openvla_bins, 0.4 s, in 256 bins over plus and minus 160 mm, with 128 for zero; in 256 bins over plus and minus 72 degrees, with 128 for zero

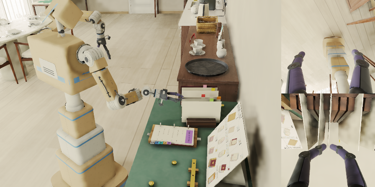R 268 30 1685, 98 18 -1, 10 -50 86, 8, tips 0 -12 146, 0 12 147. L -291 -295 2025, 6 87 48, 73 29 -61, 126, tips 0 75 146, 0 -74 147. Base. Camera 1007, -6 -87 -48

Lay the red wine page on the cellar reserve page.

127 128 128 128 128 128 0 128 132 128 128 124 128 128 128 128 128 128 128 255 128 128 128 128 128 128 128 128 128
